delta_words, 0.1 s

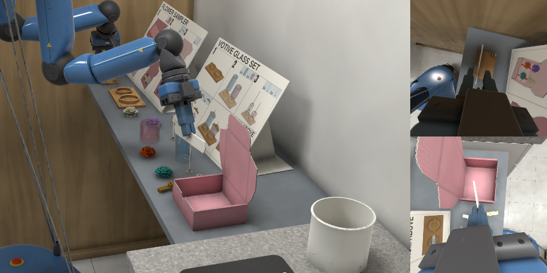R -8 684 1554, 27 85 -46, -83 -4 -56, 2. L -325 760 2308, -16 89 42, 94 0 35, 24. Base. Camera 848, 2 41 91, 100 -5 0

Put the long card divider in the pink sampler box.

R right 17 down 24 near 53 tipnear 1 cw 8 tipright 2 close 1 L right 0 B500500500
